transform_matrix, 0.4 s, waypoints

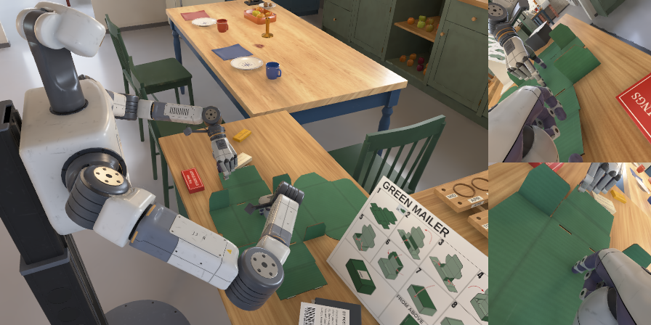R 509 -58 794, 1 0 -100, 7 100 0, 67, tips 17 -9 123, 15 102 125, 6 43 74, -10 40 66, -21 39 60. L 454 209 803, 0 -21 -98, 2 98 -21, 30, tips 16 -15 107, 16 -77 108, 6 -44 74, -10 -40 66, -22 -39 60. Base. Camera 123 -854 1700, 29 74 -60, 93 -38 -2
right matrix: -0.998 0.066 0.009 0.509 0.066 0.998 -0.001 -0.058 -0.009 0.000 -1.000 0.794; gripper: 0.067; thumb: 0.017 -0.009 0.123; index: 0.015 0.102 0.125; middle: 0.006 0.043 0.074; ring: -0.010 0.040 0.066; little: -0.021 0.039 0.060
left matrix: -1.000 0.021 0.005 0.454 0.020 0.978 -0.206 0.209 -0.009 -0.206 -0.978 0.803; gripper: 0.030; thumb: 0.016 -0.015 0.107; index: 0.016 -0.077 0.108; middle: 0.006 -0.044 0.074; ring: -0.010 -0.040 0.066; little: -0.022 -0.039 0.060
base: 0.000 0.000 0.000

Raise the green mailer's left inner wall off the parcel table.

right matrix: -0.998 0.068 -0.001 0.507 0.068 0.997 -0.034 -0.062 -0.001 -0.034 -0.999 0.781; gripper: 0.052; thumb: 0.019 -0.008 0.123; index: 0.015 0.092 0.127; middle: 0.006 0.044 0.075; ring: -0.010 0.041 0.067
left matrix: -1.000 0.021 -0.001 0.456 0.021 0.978 -0.210 0.216 -0.004 -0.210 -0.978 0.781; gripper: 0.027; thumb: 0.016 -0.018 0.107; middle: 0.006 -0.044 0.075; little: -0.021 -0.039 0.060
